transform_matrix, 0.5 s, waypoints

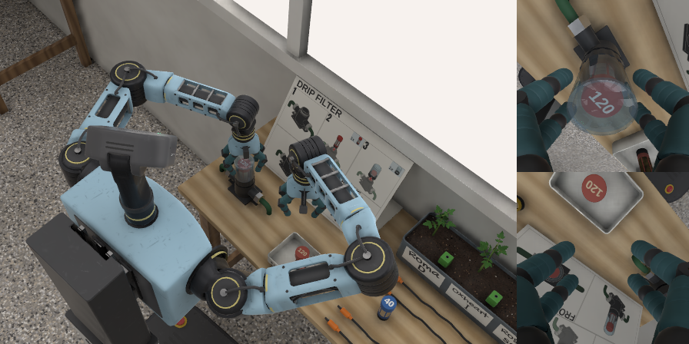R 403 -155 210, 0 0 -100, -60 80 0, 50, tips 18 -33 131, 19 33 131, -19 33 131, -19 -33 131. L 445 79 134, 0 0 -100, 77 -63 0, 53, tips 18 35 131, 19 -35 131, -19 -34 131, -19 35 131. Base. Camera -250 -578 1444, 44 38 -82, 66 -75 0
right matrix: -0.800 -0.601 -0.001 0.403 -0.601 0.800 -0.002 -0.155 0.002 0.000 -1.000 0.210; gripper: 0.050; thumb: 0.018 -0.033 0.131; index: 0.019 0.033 0.131; middle: -0.019 0.033 0.131; ring: -0.019 -0.033 0.131
left matrix: 0.634 0.774 0.001 0.445 0.774 -0.634 -0.002 0.079 -0.001 0.002 -1.000 0.134; gripper: 0.053; thumb: 0.018 0.035 0.131; index: 0.019 -0.035 0.131; middle: -0.019 -0.034 0.131; ring: -0.019 0.035 0.131
base: 0.000 0.000 0.000

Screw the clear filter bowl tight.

right matrix: -0.800 -0.601 -0.002 0.403 -0.601 0.800 -0.003 -0.155 0.003 -0.001 -1.000 0.210; ring: -0.019 -0.033 0.132
left matrix: -0.580 0.814 0.002 0.444 0.814 0.580 0.001 0.079 -0.001 0.002 -1.000 0.134; middle: -0.019 -0.035 0.131; ring: -0.019 0.036 0.131
